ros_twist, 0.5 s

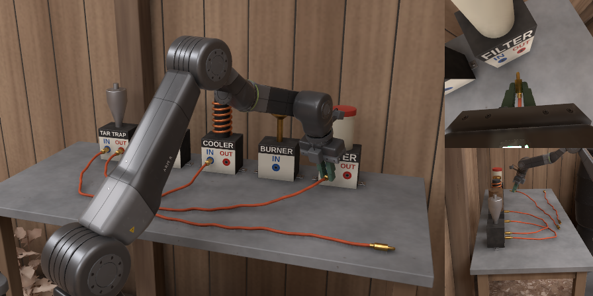R 780 -17 66, 39 3 -92, 7 -100 0, 14. Base. Camera -312 -729 589, 66 68 -33, 71 -70 -1

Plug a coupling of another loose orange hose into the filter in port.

twist: {linear: {x: 0.045, y: 0.033, z: -0.032}, angular: {x: 0.01, y: 0.01, z: 0.66}}
gripper: {position: 0.000}
cmd_vel: {linear: {x: 0.000, y: 0.000}, angular: {z: 0.000}}
